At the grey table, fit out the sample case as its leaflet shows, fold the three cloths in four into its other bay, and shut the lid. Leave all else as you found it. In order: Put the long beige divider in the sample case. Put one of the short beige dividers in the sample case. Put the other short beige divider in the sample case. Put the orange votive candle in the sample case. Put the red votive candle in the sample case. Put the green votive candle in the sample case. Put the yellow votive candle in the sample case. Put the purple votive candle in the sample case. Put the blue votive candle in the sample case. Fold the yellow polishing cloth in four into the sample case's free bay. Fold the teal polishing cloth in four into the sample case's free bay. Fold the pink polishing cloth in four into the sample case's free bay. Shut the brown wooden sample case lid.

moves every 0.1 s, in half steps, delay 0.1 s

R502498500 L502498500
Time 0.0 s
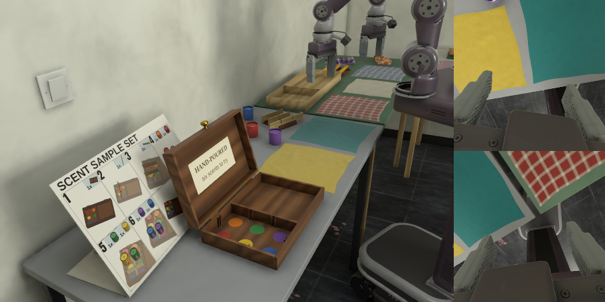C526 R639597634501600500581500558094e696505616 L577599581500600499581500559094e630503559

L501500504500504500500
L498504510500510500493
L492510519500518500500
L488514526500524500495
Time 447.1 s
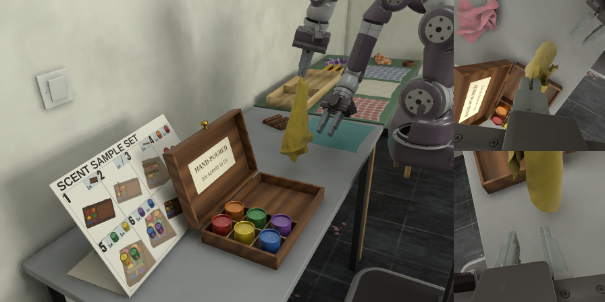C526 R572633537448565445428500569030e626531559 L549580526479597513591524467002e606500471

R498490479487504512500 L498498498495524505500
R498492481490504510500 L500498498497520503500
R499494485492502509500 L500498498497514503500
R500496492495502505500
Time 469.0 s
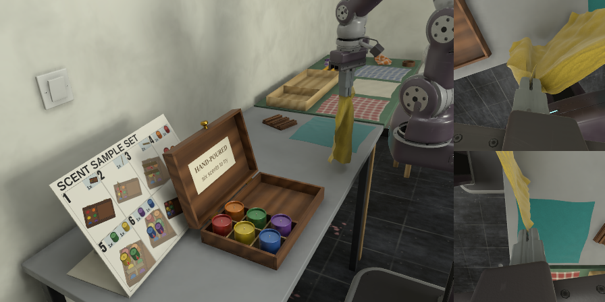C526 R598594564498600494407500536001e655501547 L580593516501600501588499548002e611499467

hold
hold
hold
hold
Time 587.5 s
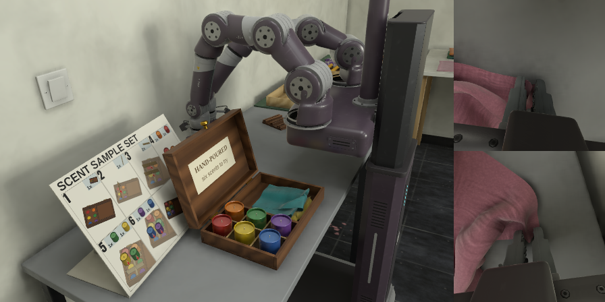C526 R472664578498600498434500575013e522557577 L469664540500600500418500442013e492542527

R504504501500500498495 L502504498498500500495
hold
R504504501500500500503 L502504498500500500503
hold
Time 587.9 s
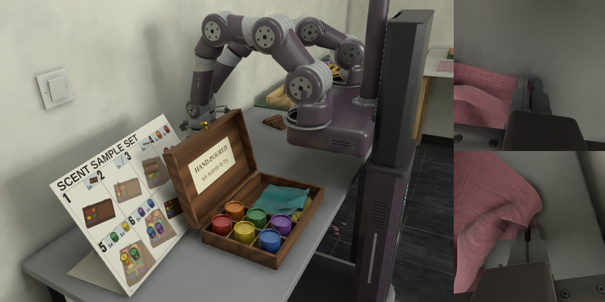C526 R472664578499600499434500575007e522557577 L469664540500600499418500442008e492542527

R504504501500500500495 L504504499500500500495
hold
hold
hold
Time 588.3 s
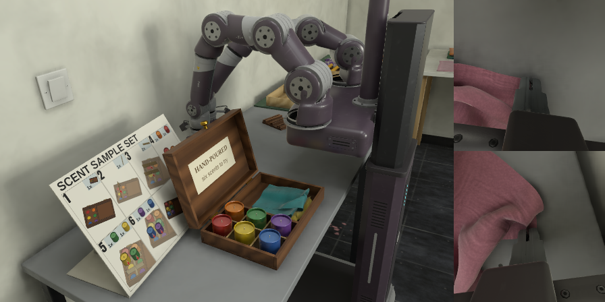C526 R472664578498600499434500575002e522557577 L469664540500600500418500442002e492542527

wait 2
R509494504500498498500 L504494501498508500500
R516482510500494498500 L505482505498514500500
R523462517500490500500 L504464509500522500500
R532450523500486500500 L506450511500530500500
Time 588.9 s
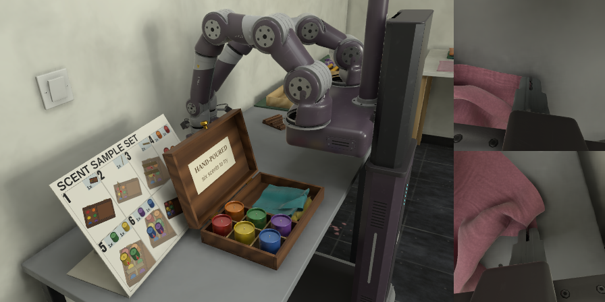C526 R475661580499600499431500573002e524552578 L469660541500600499413500450002e494539527

R537442526500486500500 L509442514500534500500
R541442529500486500500 L508442518500536500500
R544444532500486498500 L510444519500536500500
R546446534500488498500 L512446519500536500500
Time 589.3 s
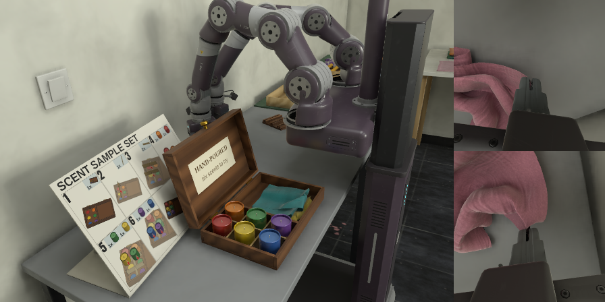C526 R481650585498600498425500566002e529543581 L470650544500600499404499471002e498532527

R548448535500490498500 L514448519500536500500
R550448535500492498500 L516450520500536498500
R550450535500492498500 L516450520500534498500
R550450535500490498500 L516450520500534500500
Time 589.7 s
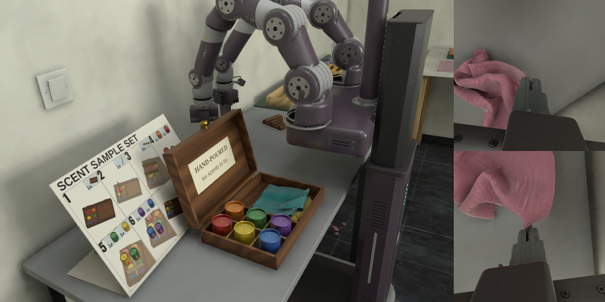C526 R492638593499600498420500560002e539528586 L473638549500600499400500499002e506523526

R550448535500492500500 L517450518500534500500
R550448533500492500500 L521448517500532500500
R549446527500494498500 L524446513500530500500
R550444523500494498500 L527444510500528500500
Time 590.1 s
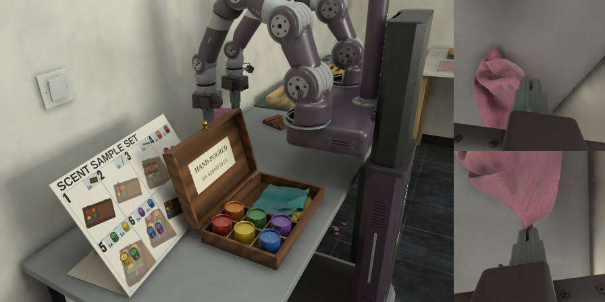C526 R501629599499600498417500555002e546521588 L476628552499600500402499520002e510518525

R550440517 L531442507498526500500
R550440513500496498500 L534440503500522500500
R549438511 L536440502500520498500
R549438509500498498500 L539440500500520498500
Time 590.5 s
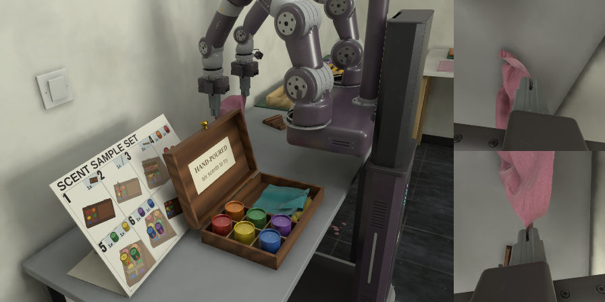C526 R511617603499600498415500553002e557512588 L482616553499600500407499537002e519511521

R553440503500498498500 L542442495500518500500
R556446498 L546448487500516500500
R560454488500498500500 L553454481498512498500
R564462479 L557462473498508498500
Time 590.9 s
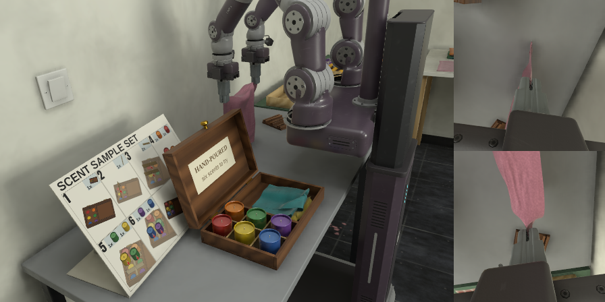C526 R523604603499600498414500552002e574503584 L493604552499600499413499550002e531503513

R564470471 L558472468
R561476466 L559478464
R554480469 L552482466
R544484475 L543486470
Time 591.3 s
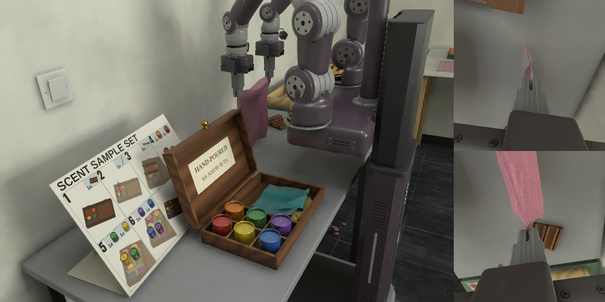C526 R534600598499600499414499551002e585500579 L503599546499600499414499552002e539500506

R533490480 L531490480
R521494486 L519494486
R511496494 L510496494
Re487482505 Le497486505
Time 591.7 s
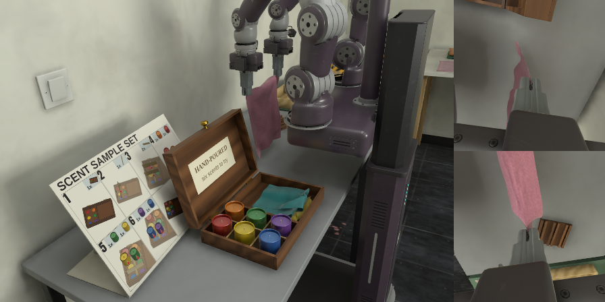C526 R540598594499600498414500551002e593499576 L509597542499600499414500551002e544498499

R500498500
Re482482506 L500502500
hold
hold
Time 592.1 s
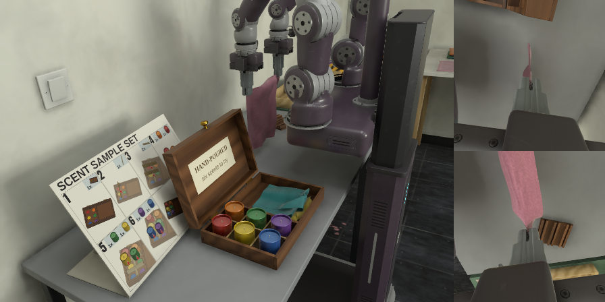C526 R540598594499600498414500551002e593499576 L509597542499600499414500551002e544497500

hold
R500500498
R498500498 L500500498
hold
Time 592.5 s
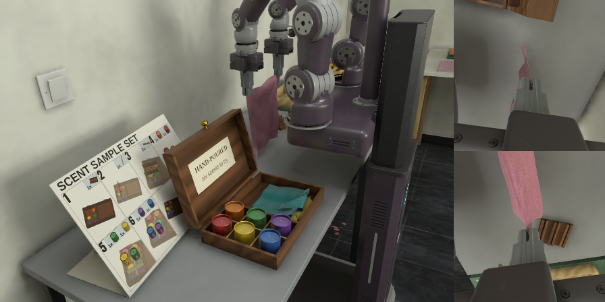C526 R540598594499600498414500551002e593499576 L509597542499600499414500551002e544497500

hold
L500498500
hold
hold
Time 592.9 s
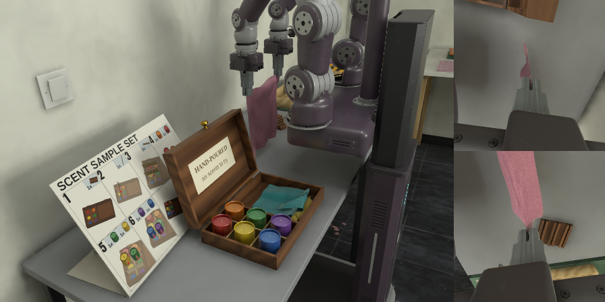C526 R540598594499600498414500551002e593499576 L509597542499600499414500551002e544497500

hold
hold
hold
hold
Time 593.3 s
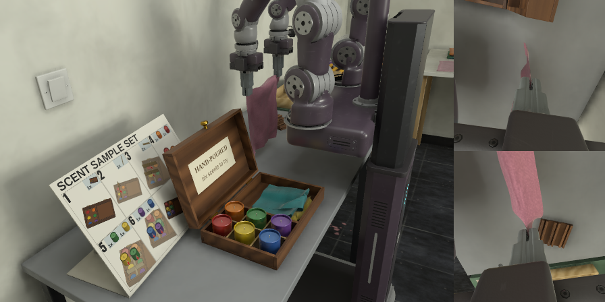C526 R540598594499600498414500551002e593499576 L509597542499600499414500551002e544497500

hold
hold
hold
hold
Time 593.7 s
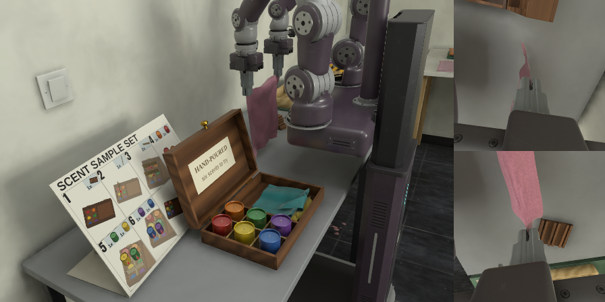C526 R540598594499600498414500551002e593499576 L509597542499600499414500551002e544497500

hold
hold
hold
B499500500
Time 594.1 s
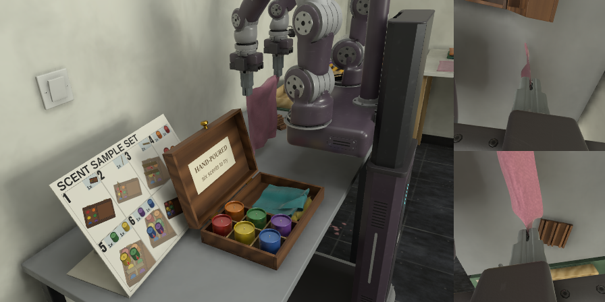C526 R540598594499600498414500551002e593499576 L509597542499600499414500551002e544497500

B493500500
B482500500
B469500500
B458500500
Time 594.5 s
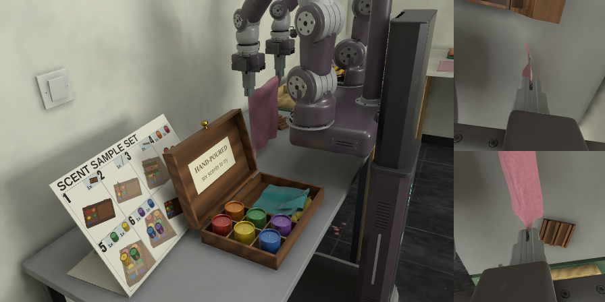C526 R545598591500600498414501552002e599499572 L514598539500600499414501551002e550496496

B448500500
B441500500
B436501500
B434501500
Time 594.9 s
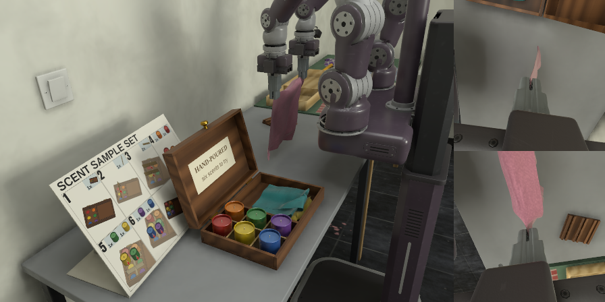C526 R564598580499600498414500551002e614499564 L533597528499600499414500551002e564496488

B433500500
B436500500
B441500500
B448500500
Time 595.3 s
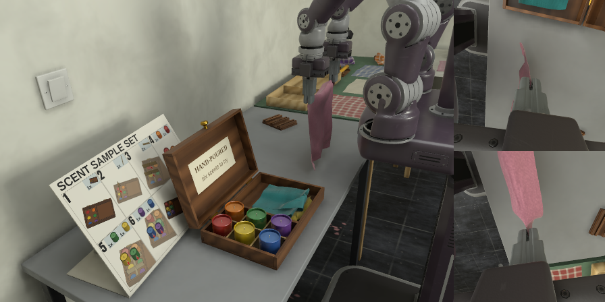C526 R587598566499600498414500551002e637499550 L556597513499600499414500551002e588497474

B457500500
B468500500
B480500500
hold
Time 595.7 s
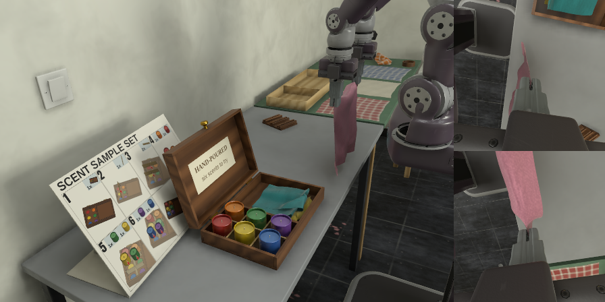C526 R602597557499600499414500551002e653499540 L571597505499600499414500551002e604497464

hold
B500500500
hold
hold
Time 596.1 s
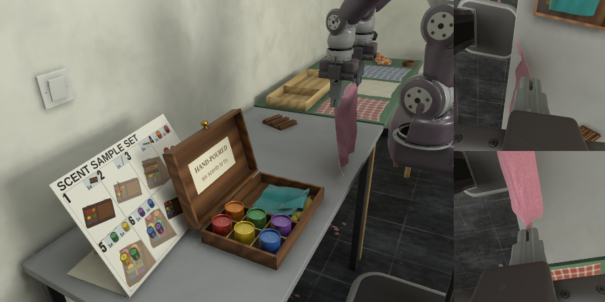C526 R602598557499600498414501551002e655499539 L571597505500600499414500551002e606497463

hold
hold
hold
hold
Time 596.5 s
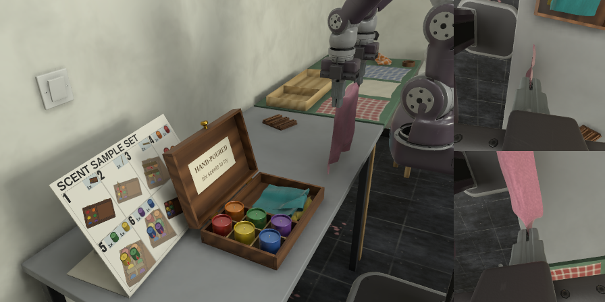C526 R602598557499600498414500551002e655499539 L571597504499600499414500551002e606497463

hold
hold
hold
hold
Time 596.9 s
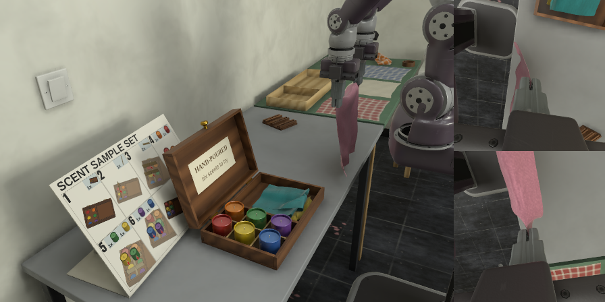C526 R602598557499600498414500551002e655499539 L571597504499600499414500551002e606497463

hold
hold
hold
hold
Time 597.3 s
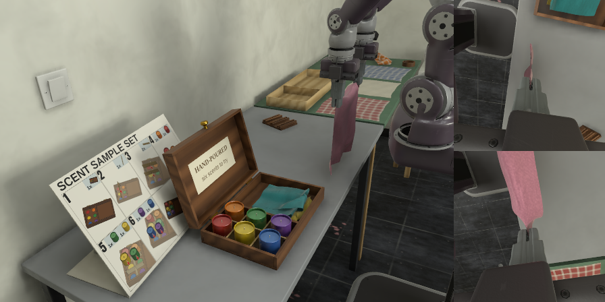C526 R602598557499600498414500551002e655499539 L571597505499600499414500551002e606497463

hold
hold
hold
hold
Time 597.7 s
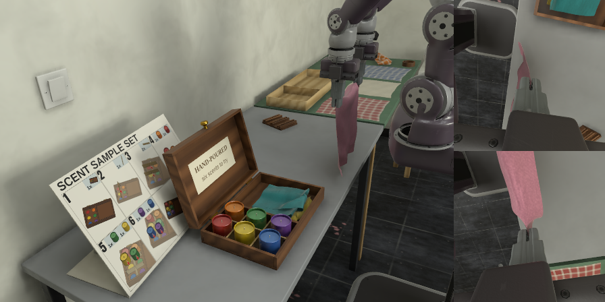C526 R602598557499600498414500551002e655499539 L571597505499600499414500551002e606497463

hold
hold
hold
hold
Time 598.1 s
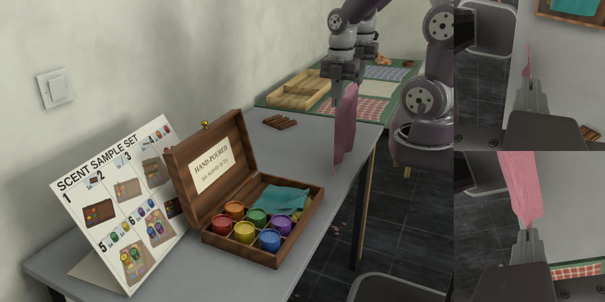C526 R602598557499600498414500551002e655499539 L571597505499600499414500551002e606497463

hold
hold
hold
hold
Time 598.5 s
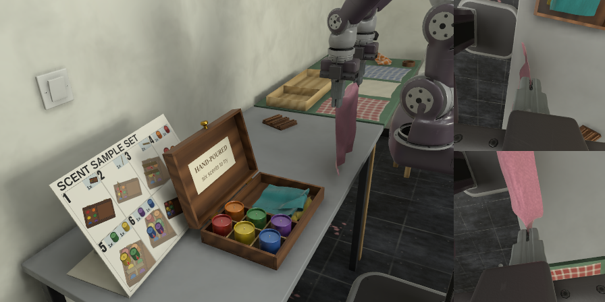C526 R602598557499600498414500551002e655499539 L571597505499600499414500551002e606497463

hold
hold
hold
hold
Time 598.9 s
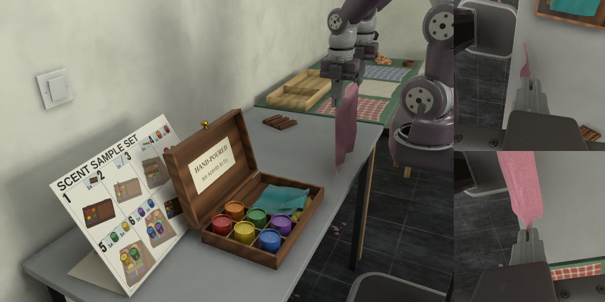C526 R602598557499600498414500551002e655499539 L571597505499600499414500551002e606497463

hold
hold
hold
hold
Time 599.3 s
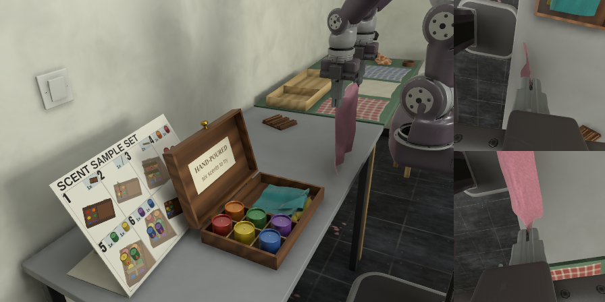C526 R602598557499600498414500551002e655499539 L571597505499600499414500551002e606497463

hold
hold
hold
hold
hold
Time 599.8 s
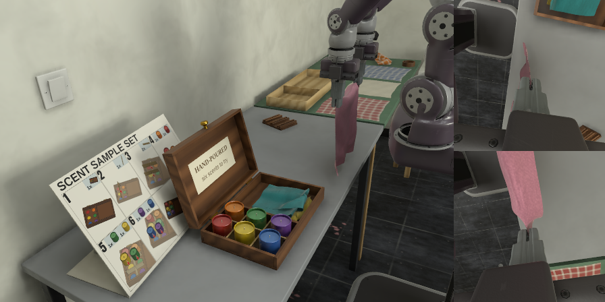C526 R602598557499600498414500551002e655499539 L571597505499600499414500551002e606497463

R493512505 L493512503
R483526511e464500515 L484526507
R474542517e440500522 L475542513e481502521
R467550520e432506528 L468550516e458516544
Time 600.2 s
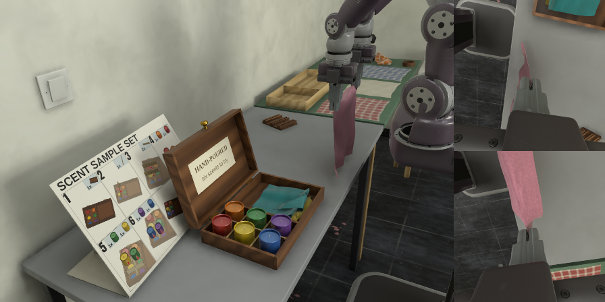C526 R599603559500600498414501552002e648499542 L569602506499600499414500551002e602498467

R465556521e432518528 L466554517e452520551
R464554523e434524529 L465552519e450522551
R464552525e438528530 L463550521e451528545
R460546524e441530528 L460548522e451530545
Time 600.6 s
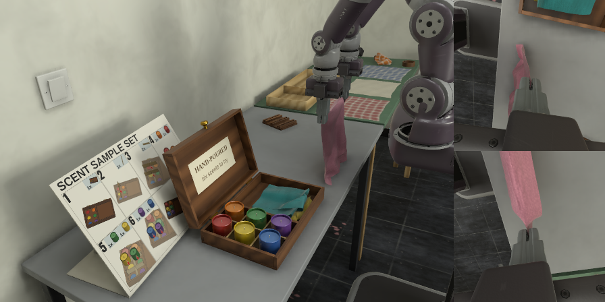C526 R593613563500600498414501552002e637502546 L562612509500600499414501551002e594501476

R456544525e441532528 L458546526e452532543
R453542527e443534529 L455542527e452534541
R453542527e445534527 L453542529e455536537
R453542527 L453542529e456538535
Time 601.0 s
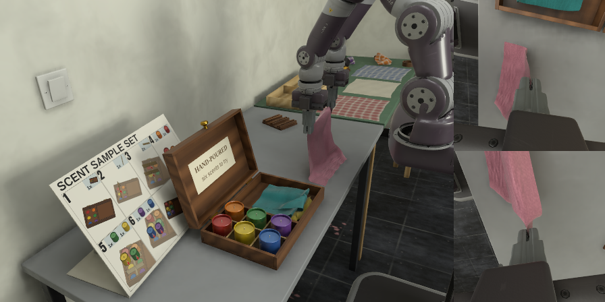C526 R582624569500600498414501552002e621511554 L551623516500600499414501551002e581510487

R455542527 L455542527e456540533
R455540527 L455540527e460542534
R455542527 L457542528e460544532
R456546525 L458546526
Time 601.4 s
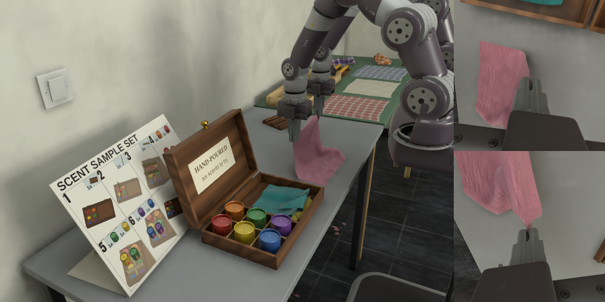C526 R574632574500600498414501552002e613517558 L543632521500600499414501551002e574517492

R460550524 L460548524
R462552523 L463552521
R465552521 L465554521
R467554520 L467554521
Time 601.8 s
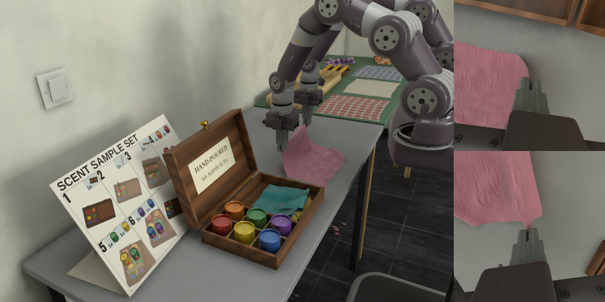C526 R564645580500600498414501552002e602531564 L533644526500600499414501551002e564530500

R467554520 L467554521
R467552520 L467554520
R467548520 L470550518
R472544516 L474542517
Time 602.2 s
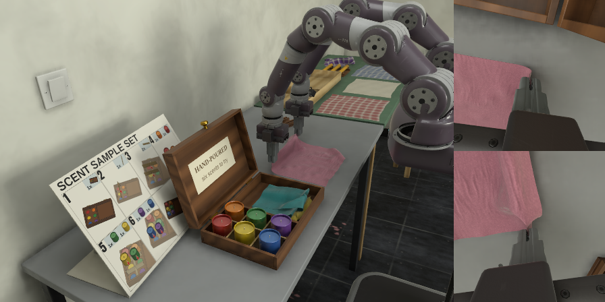C526 R557656584500600498414501552002e596543567 L526656530500600499414501551002e558542504

R479534512 L479532512
R486522509 L486522509
R493510505 L493510505
hold
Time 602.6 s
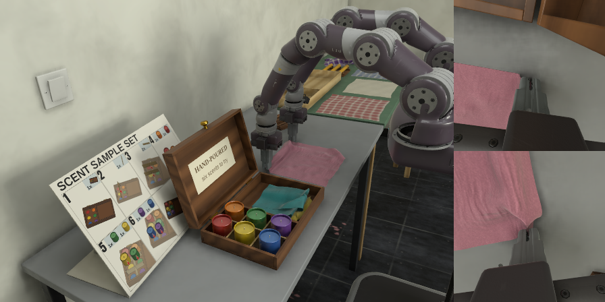C526 R554662586500600498414501552002e594549568 L523661532500600499414501551002e556548505

hold
hold
R498506502 L500508500
R493514503500500500510 L495516503500500500510
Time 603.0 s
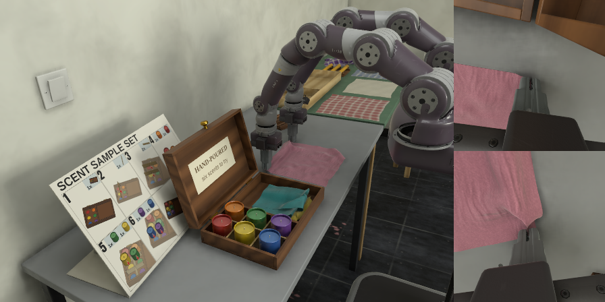C526 R554662586499600498414500552002e593549569 L523661533500600499414500551002e556548505

R493512503 L493512505
R493504505500500500514 L491502504500500502520
R491502504 L491498504
R490502506500500500510 L490498506500500500510
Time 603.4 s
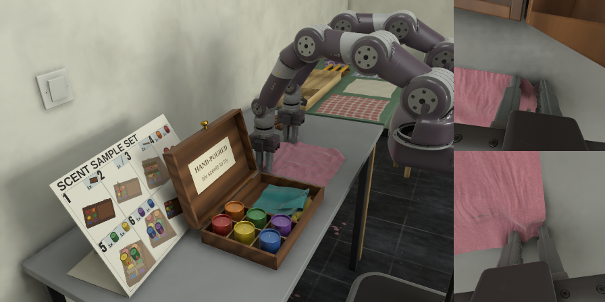C526 R552664587500600498414501552024e593552569 L521664533499600499414500551024e555551506

R488502508 L490498508
R492500507 L490498506
R495490503 L493488503
R500478500 L500476500
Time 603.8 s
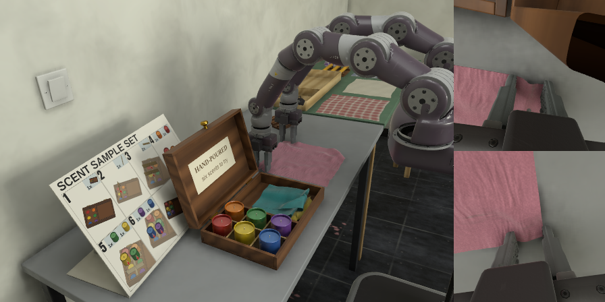C526 R550664589500600498414501552034e592554570 L519663535500600499414501551034e554553506

R510466494 L510466494
R521460486502500500503 L521460488502500500503
R539456472 L542456478
R554458460 L560458470
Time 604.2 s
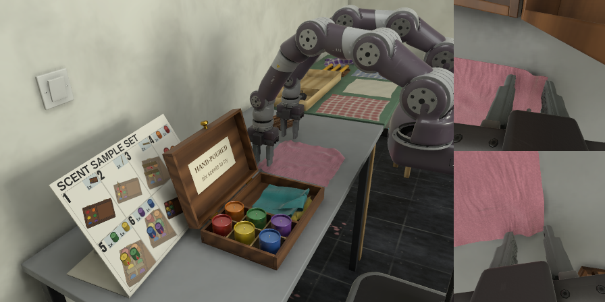C526 R553656586499600499414500552037e595544567 L523655533499600500414500551037e557544504

R562474452 L573472467
R564490448498500500500 L577490467498500500500
R558498451 L570500470
R548500459 L556500475
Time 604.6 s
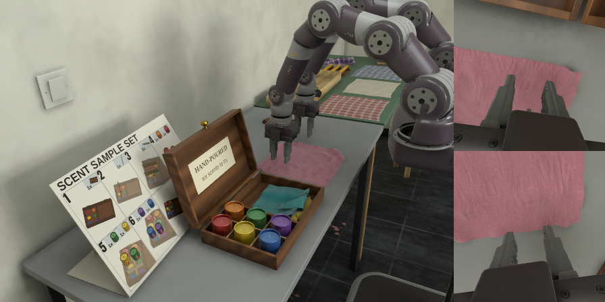C526 R565653577499600499414500552037e599536564 L536652527499600499414499551037e563536503

R537500471 L543500481
R527498479 L532500486
R515498487 L518500492
hold
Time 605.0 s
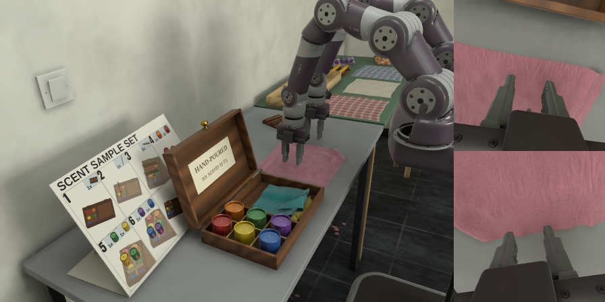C526 R572653571499600498414500552037e602533560 L544652524499600499414500551037e567532502

hold
hold
R503516495 L502514498
R506534491 L505532497
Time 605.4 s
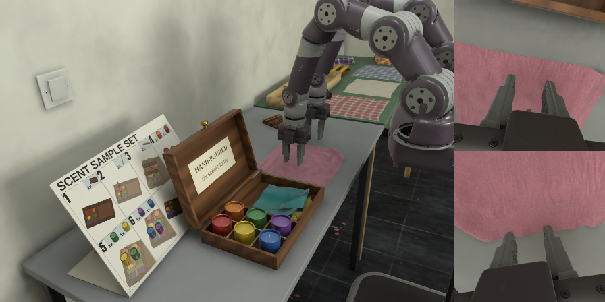C526 R572653571499600498414500552037e602533560 L544652524499600499414500551037e567532502

R506544491 L507544495
R506544493 L507546495
R505536495 L505538495
R503524497 L503524497
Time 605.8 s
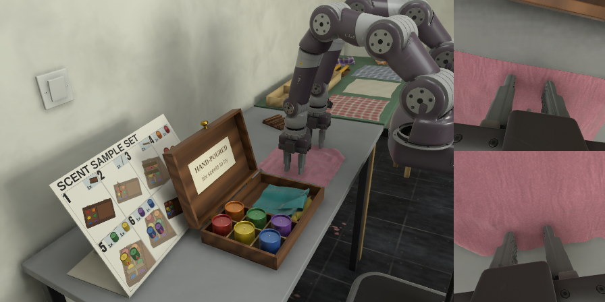C526 R573663570500600498414501552037e598540561 L545663523500600499414500551037e564540505

R500510498 L502510498
R502508498500500500497 L502504498500500500497
R502508498500500500496 L500504498500500500496
hold
